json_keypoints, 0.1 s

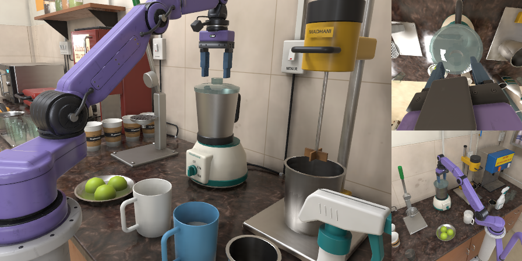R 520 -301 1169, 0 0 -100, -50 -87 0, 65. Camera -382 -278 1236, 96 4 -27, 4 -100 1
{"arm": {"points": [519.3, -301.1, 1289.3, 540.9, -264.6, 1169.3, 498.7, -337.9, 1169.2]}}

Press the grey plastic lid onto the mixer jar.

{"arm": {"points": [492.0, -285.8, 1320.3, 514.6, -247.5, 1200.3, 470.3, -324.2, 1200.2]}}
